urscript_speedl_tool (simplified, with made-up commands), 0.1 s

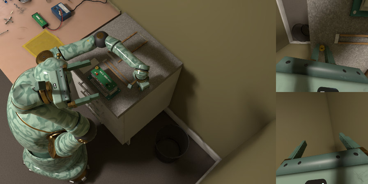R -114 763 424, 95 -10 29, 29 2 -96, 110. L 72 1482 772, 1 100 0, -52 0 85, 19. Base. Camera 1508, 4 89 45, 100 -4 0

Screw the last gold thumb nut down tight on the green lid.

right: speedl(in_tool([0.000, 0.000, 0.000, 0.00, 0.00, 0.00]), a=5)
right: rq_move(0)
left: speedl(in_tool([0.043, 0.033, -0.068, -0.01, 0.00, -1.16]), a=5)
left: rq_move(231)
set_base([0.000, 0.000, 0.00])
